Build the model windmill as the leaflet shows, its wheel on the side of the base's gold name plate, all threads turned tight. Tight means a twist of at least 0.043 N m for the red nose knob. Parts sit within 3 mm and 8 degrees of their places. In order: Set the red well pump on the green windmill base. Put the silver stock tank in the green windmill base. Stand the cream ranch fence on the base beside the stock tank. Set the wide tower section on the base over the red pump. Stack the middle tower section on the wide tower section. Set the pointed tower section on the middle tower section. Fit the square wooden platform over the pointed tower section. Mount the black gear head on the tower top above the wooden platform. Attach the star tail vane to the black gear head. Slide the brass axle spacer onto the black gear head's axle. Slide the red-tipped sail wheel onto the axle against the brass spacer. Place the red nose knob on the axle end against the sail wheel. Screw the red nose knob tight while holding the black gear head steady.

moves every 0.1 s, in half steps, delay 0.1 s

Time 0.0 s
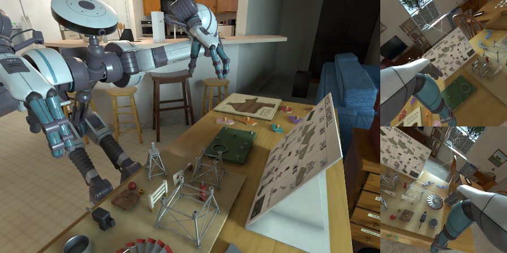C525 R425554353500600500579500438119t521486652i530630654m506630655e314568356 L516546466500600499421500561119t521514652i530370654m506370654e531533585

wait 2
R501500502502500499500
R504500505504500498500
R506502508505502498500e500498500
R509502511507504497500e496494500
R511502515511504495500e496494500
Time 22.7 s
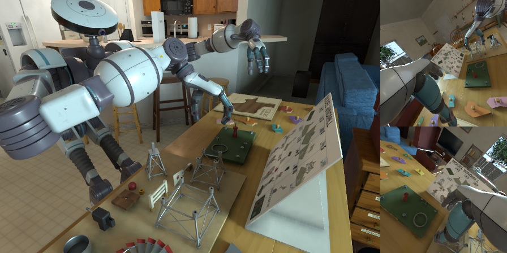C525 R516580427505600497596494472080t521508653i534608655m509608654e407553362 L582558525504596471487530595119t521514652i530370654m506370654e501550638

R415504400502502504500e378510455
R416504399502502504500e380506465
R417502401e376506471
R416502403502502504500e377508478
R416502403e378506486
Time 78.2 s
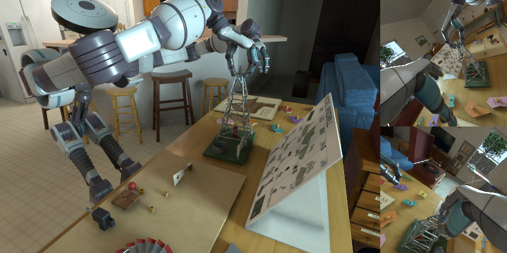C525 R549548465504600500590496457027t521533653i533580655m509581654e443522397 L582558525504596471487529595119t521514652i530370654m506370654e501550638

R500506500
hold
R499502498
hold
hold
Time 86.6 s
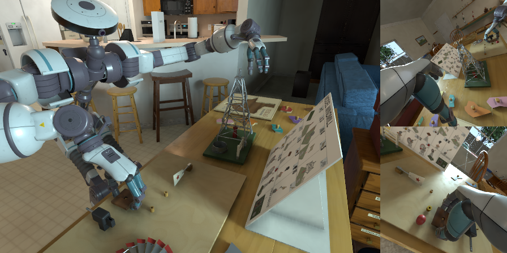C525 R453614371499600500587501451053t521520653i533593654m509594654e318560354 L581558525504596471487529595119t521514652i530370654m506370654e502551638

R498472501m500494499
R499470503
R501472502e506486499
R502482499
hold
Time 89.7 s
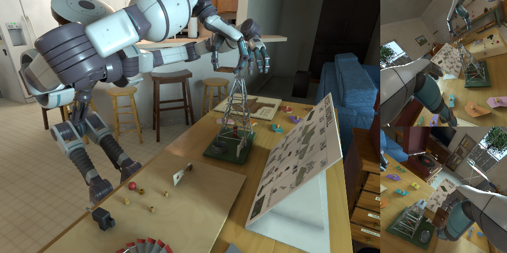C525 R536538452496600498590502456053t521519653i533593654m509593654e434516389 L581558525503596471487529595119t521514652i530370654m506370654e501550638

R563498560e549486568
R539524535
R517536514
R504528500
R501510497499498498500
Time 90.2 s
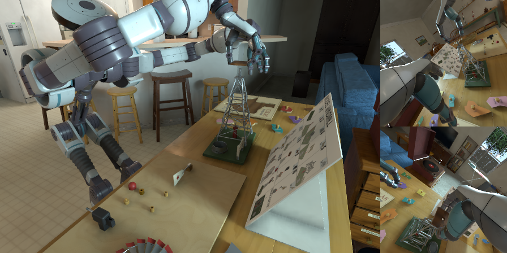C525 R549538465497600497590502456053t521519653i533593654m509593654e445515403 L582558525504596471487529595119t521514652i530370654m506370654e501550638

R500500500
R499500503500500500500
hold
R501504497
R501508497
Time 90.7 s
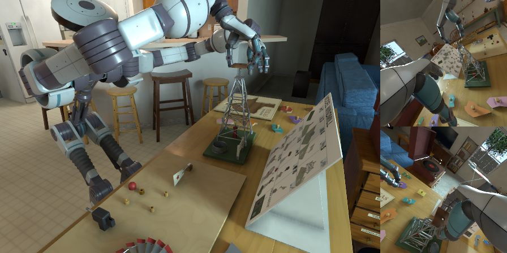C525 R549539465497600497590501457053t521519653i533593654m509593654e445516403 L581558525504596471487529595119t521514652i530370654m506370654e501550638

R501508497
R500506500
R500506500
R500508500
hold
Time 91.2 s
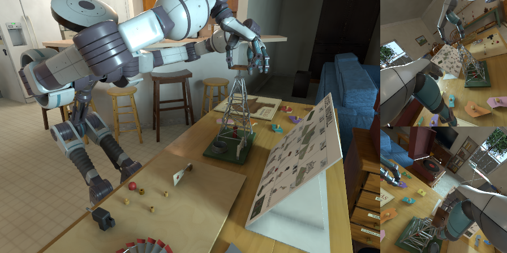C525 R549541465497600497590501457053t521519653i533593654m509593654e445517402 L581558525504596471487529595119t521514652i530370654m506370654e501550638

hold
hold
R500506500
R500514500
R499518498
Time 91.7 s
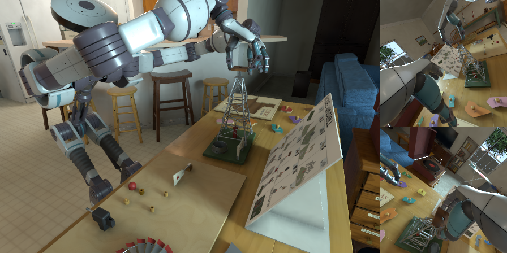C525 R549543465497600497590501457053t521519653i533593654m509593654e445517402 L581558525504596471487529595119t521514652i530370654m506370654e501550638

R499518498
R500516500
R500516500
R500516500
R500516500
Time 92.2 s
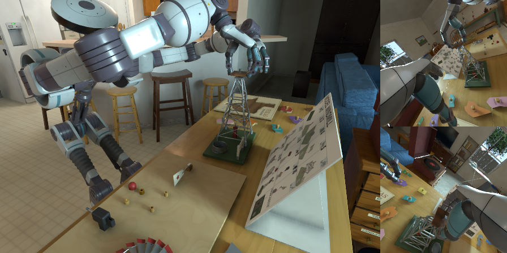C525 R549547465497600497590501457053t521519653i533593654m509593654e445520401 L581558525504596471487529595119t521514652i530370654m506370654e501550638

R500510500
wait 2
Rt500510499i500496500m500495499
Rt500503500i500499500m500498500
Rt500499500i500501500m500501500
hold
Rt500499500i500501500m500501500
Rt500499500i500501500m500501500
Rt500497500i500503500m500503500
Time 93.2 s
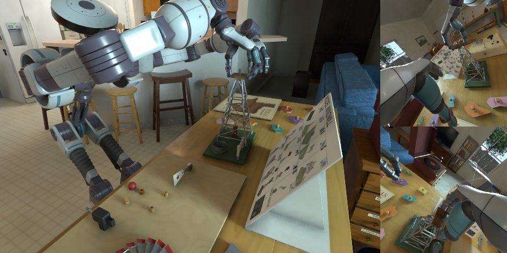C525 R549549465497600497590501457057t521517654i533595655m509595654e446521400 L581558525504596471487529595119t521514652i530370654m506370654e501550638

Rt500494500i500507500m500507500
Rt500493500i500510500m500509500
Rt500495500
Rm500504500
Rt501500500
hold
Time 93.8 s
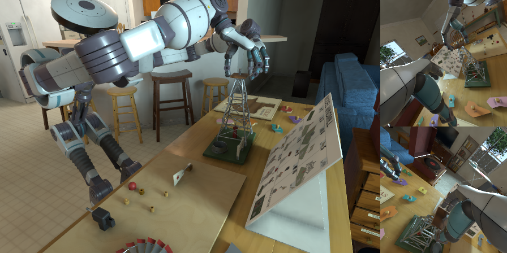C525 R549549465497600497590501457074t521510654i533605655m509605654e446521400 L581558525504596471487529595119t521514652i530370654m506370654e501550638

hold
R499478498e495480502
R495454493500498500500
R478434479500492500500
R460436459502484499500
R438466433502476499500e435506421
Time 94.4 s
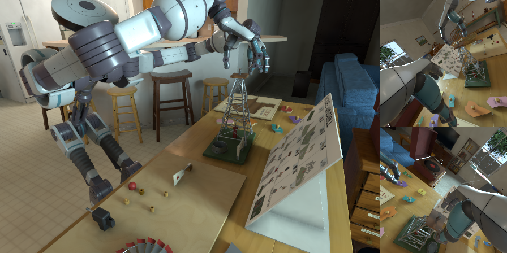C525 R546539462497600497592501461074t522511654i534605655m509605654e443517399 L582558525504596471487530595119t521514652i530370654m506370654e501550638

R423502414502470499500e419532400
R419532409502468499500e407554392
R419546411503466501500e407564401
R421550414503466501500e402568410
R421548414503468501500e399570420
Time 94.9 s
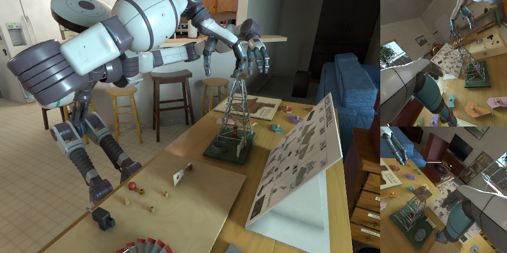C525 R527543440500600497599500488074t522511654i533605655m509605654e422526375 L581558525504596471487529595119t521514652i530370654m506370654e501550638

R419550415501468502500e397568429
R421548414503468501500e392562438
R420548413503468501500
R420550413503466501500
R421552414501466502500
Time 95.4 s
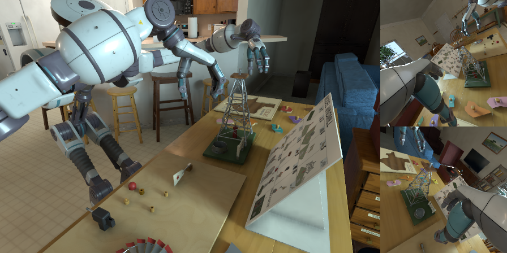C525 R505555417502600498599499517074t522511654i533605655m509605654e394543357 L581558525504596471487529595119t521514652i530370654m506370654e501550638

R421552414502468504500e394550472
R421550414503468503500e395544479
R420548413503468501500e395542485
R420550413503468501500e405540492
R421550414501468502500e409534496
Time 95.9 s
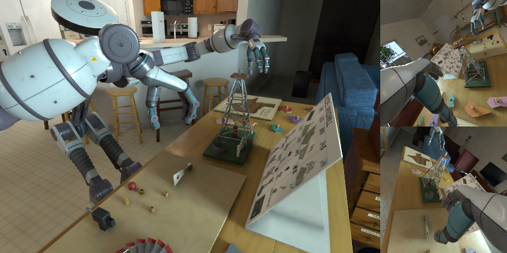C525 R484568395502600500589498546074t522511654i533605655m509605654e365557350 L581558525504596471487530595119t521514652i530370654m506370654e501550638

R421552414501466502500e419532500
R422550412501466502500e425524502
R422550412503468501500e434518505
R423550414503468501500e440516507
R421552414501468502500e449514507
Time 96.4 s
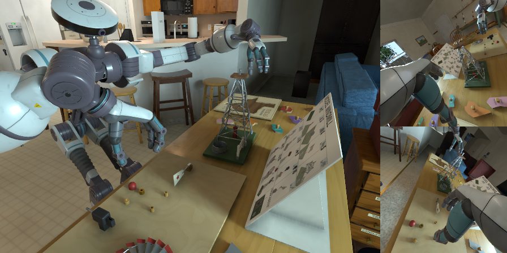C525 R463581372503600502571497570074t522511654i533605655m509605654e343564350 L581558525504596471487529595119t521514652i530370654m506370654e501550638

R422554416501468502500e459512507
R429556422502470504500e466512506
R440558432501474502500
R458554455499482503500
R477546477499490503500
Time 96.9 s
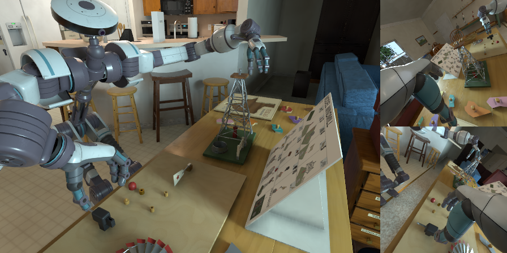C525 R445595352503600504551495586074t522511654i533605655m509605654e331568352 L581558525504596471487529595119t521514652i530370654m506370654e501550638

R492528491
hold
hold
hold
R497514499t500503500i500496500m500497500
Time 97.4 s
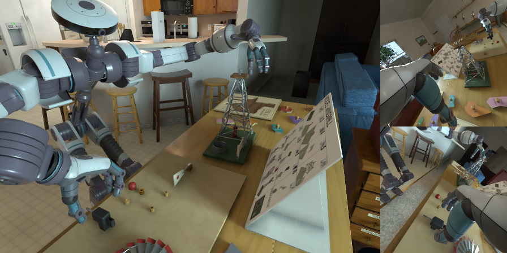C525 R443599351502600503548496587074t522511654i533605655m509605654e330569352 L581558525504596471487529595119t521514652i530370654m506370654e501550638

R497526499t500507500i500493500m500493500
R499532498503500501500t500510500i500490500m500490500
R500530500t500511500i500489500m500489500
R500530500t500510500i500489500m500489500
R500524500t500508500i500495500m500495500
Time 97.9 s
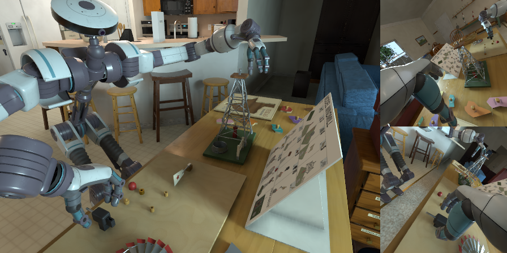C525 R443606350501600504548495587051t522521654i533593655m509594654e329571353 L581558525504596471487529595119t521514652i530370654m506370654e501550638

R500514500t500502500i500496500m500496500
Rt499503500
Rt500501499i500498500m500498500
Rt500501500
Rt500502500i500499500m500499500
Rt500504500i500495500m500495500
Rt500505500
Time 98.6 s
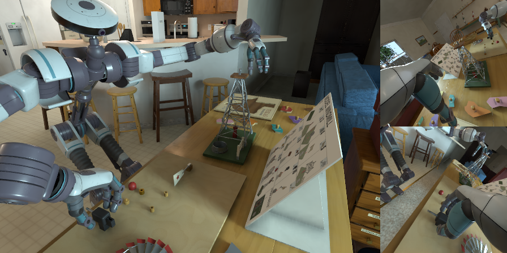C525 R443609350502600504548496587039t522528653i533587655m509587654e329572353 L581558525504596471487529595119t521514652i530370654m506370654e501550638

Rt500505500i500495500m500495500
Rt500504500i500495500m500495500
Rt500504500i500495500m500495500
Rt500504500i500495500m500495500
Rt500504500i500495500m500495500
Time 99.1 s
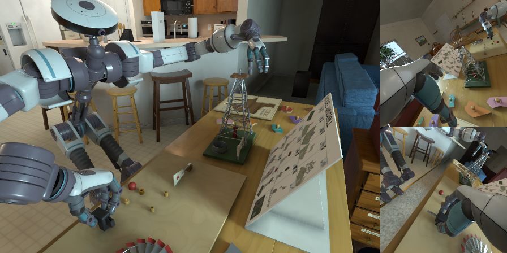C525 R443609350502600504548496587025t522534653i533580655m509580654e329572353 L581558525504596471487529595119t521514652i530370654m506370654e501550638

Rt500502499i500499499m500499499
Rt500507498i500498499m500498499
Rt501512497i499496498m500496498
Ri499495499
R500498500i499494499m499494498
R500482500e499488498
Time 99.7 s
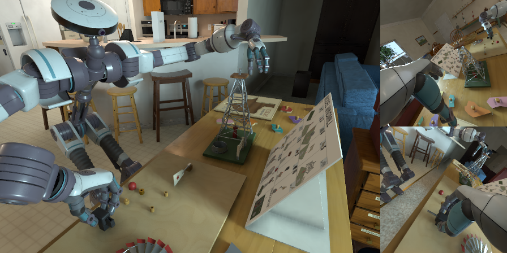C525 R443609350502600504548496587021t522536653i533578654m509578654e329572353 L581558525504596471487529595119t521514652i530370654m506370654e501550638

R500466500t500511497
R500458500
R500462500
R500474500
hold
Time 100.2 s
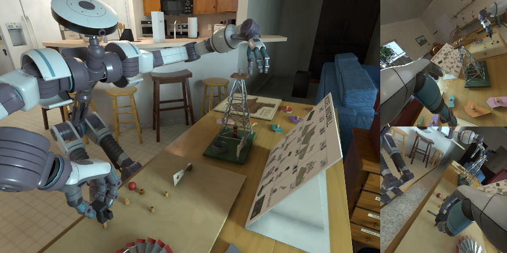C525 R443601350502600504548495587021t521536653i533578655m509578654e329570352 L581558525504596471487529595119t521514652i530370654m506370654e501550638

hold
hold
R513484514
R526468530
R547454552
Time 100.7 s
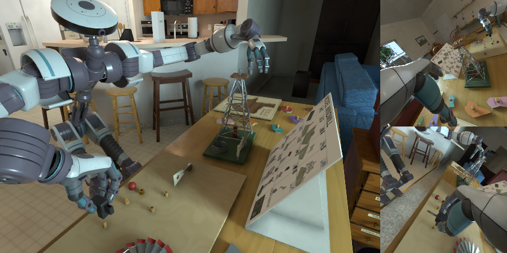C525 R445598352502600504548495587021t521536653i533578655m509578654e330569352 L581558525504596471487529595119t521514652i530370654m506370654e502550638

R564448570500498500500e561492491
R575444581e572486490
R577444586500498500500e582490493
R578444588e585492495
R579444586e589484498
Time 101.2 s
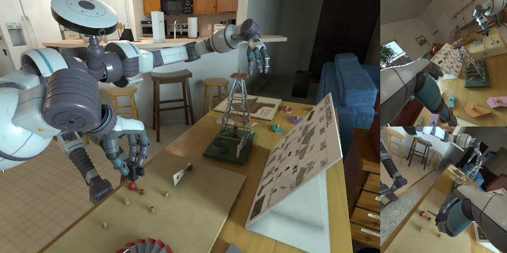C525 R462584372501600504547496588021t521536653i533578655m509578654e347567350 L581558525504596471487529595119t521514652i530370654m506370654e501550638

R579444586500498500500e590482502
R577444586e596480506
R578446588e596476510
R578446588e599472516
R577444586499498498500e601470521
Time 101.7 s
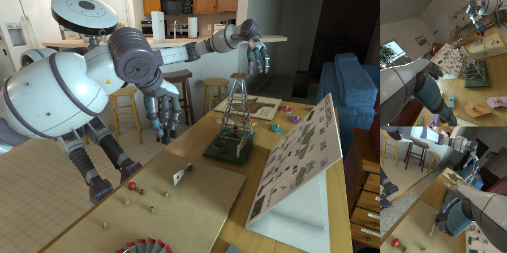C525 R484569395500600504546497588021t521536653i533578655m508578654e373562351 L582558525504596471487529595119t521514652i530370654m506370654e502550637

R577444586e603466527
R579444586502498499500e599464531
R579446586e597460536
R577446586e597458543
R578444588499498498500e596458550
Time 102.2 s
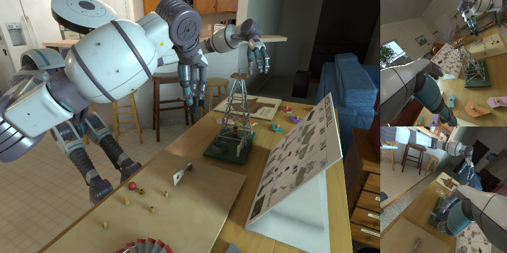C525 R505554418500600504545496589021t521536653i533578655m508578654e400552359 L582558525504596471487529595119t521514652i530370654m506370654e502550637

R578444588e594454555
R579446586e587452558
R579446586499498498500e583450564
R579444586e585446574
R577444586e584448581
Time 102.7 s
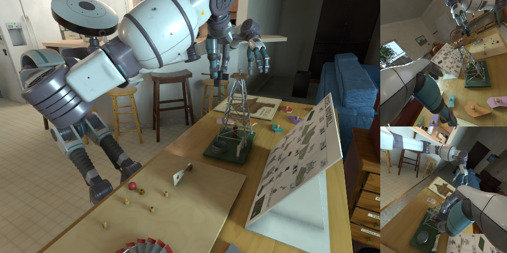C525 R526540441499600504543497590021t521536653i533578655m508578654e425539375 L582558525504596471487529595119t521514652i530370654m506370654e502551637

R577446586e576450584
R575456583499498498500e571454587 Le500502500
R570468576e562460586
R553488556e539478559
R532512534e523500532
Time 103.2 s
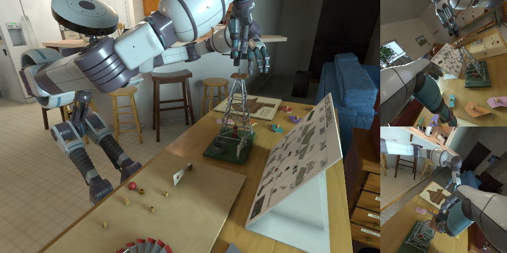C525 R545528463499600504542497591021t521536653i533578655m508578654e445526398 L582558525504596471487529595119t521514652i530370654m506370654e501550638

R514512511501500497500t502511498i499493498m500494498
hold
R501498497
hold
R500500500
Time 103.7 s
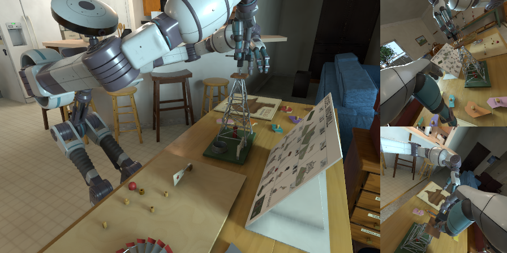C525 R548530466500600504542497591021t522536653i533577655m509577654e448526402 L581558525504596471487529595119t521514652i530370654m506370654e502550637

R501504497
R503508497498500501500
R501508497
R500504500
R500504500
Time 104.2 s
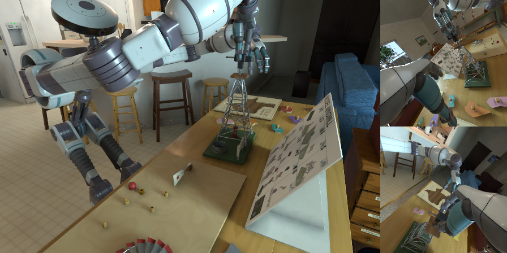C525 R548531465499600503542497591021t522536653i533577655m509577654e449527402 L582558525504596471487529595119t521514652i530370654m506370654e501550638

R500506500
hold
hold
hold
R500506500
